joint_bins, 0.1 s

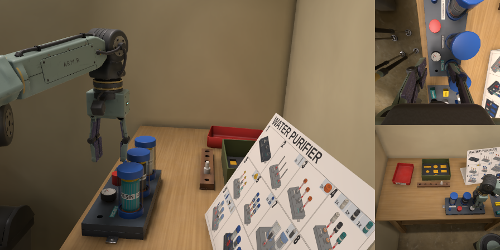R joints 88 106 -61 131 122 -100 -23, 516 -86 157, 0 1 -100, 96 -28 0, 50. Torso joints 609. Base. Camera 530 -863 459, 20 94 -29, 98 -20 4

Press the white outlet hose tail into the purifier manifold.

119 137 127 116 131 128 138 59 128 128 128 128
